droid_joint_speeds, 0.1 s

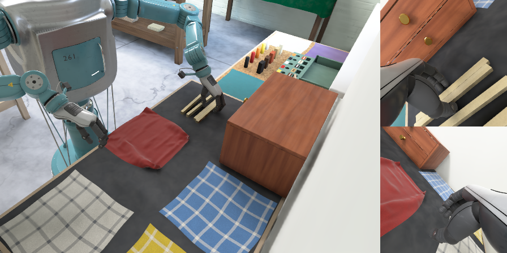R joints 93 61 -91 128 36 -55 64, 535 -182 102, 25 8 -96, 91 33 26, 36, tips 15 21 125, 21 73 125, 4 72 126. L joints 84 56 -85 101 45 -61 63, 597 298 16, 0 0 -100, -99 -12 0, 38, tips 15 -21 124, 21 -73 125, 4 -73 126. Torso joints 216. Base. Camera 1104 -426 687, -48 57 -67, 73 68 6

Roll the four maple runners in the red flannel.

[0.00, 0.00, 0.00, 0.00, 0.00, 0.00, 0.00, 0.62, 0.000, 0.000, 0.000, 0.000, 0.000, 0.000, 0.000, 0.000, 0.000, 0.00, 0.00, 0.00, 0.00, 0.00, 0.00, 0.00, 0.68, -0.002, -0.047, 0.000, 0.000, 0.051, 0.000, 0.000, 0.061, 0.000, 0.000, 0.000, 0.000, 0.00]
